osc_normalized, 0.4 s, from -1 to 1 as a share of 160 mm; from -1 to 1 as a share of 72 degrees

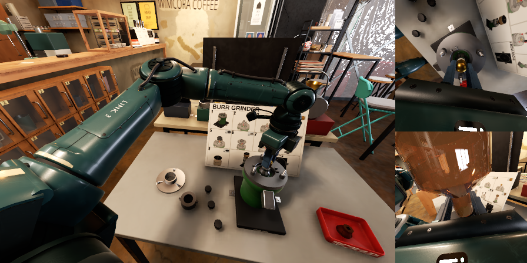R 478 -301 313, 17 98 1, 98 -17 0, 42. L 485 -4 200, 0 0 -100, 92 -38 0, 24. Base. Head 29 35. Camera 107 42 527, 72 39 -57, 48 -88 0

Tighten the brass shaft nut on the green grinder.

[0.000, 0.000, 0.000, 0.000, 0.000, 0.000, 0.42, 0.004, 0.004, -0.001, -0.005, -0.005, -0.644, 0.74, 0.000, 0.000, 0.000, 0.000, 0.000]
